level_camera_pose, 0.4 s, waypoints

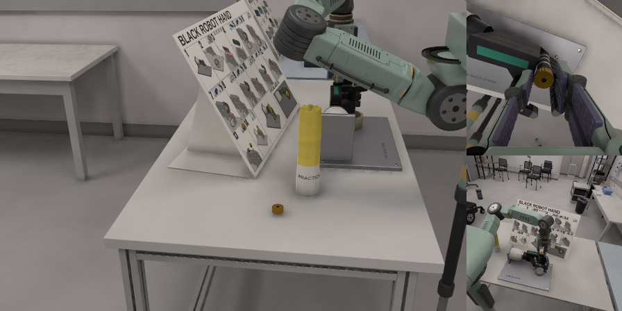R 291 431 1457, 0 100 0, -16 0 99, 30. Base. Camera 609, -1 43 90, 100 2 0
R573608614500600500484500599030 B500500500

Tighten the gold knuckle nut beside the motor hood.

R573608614500600500440500580000
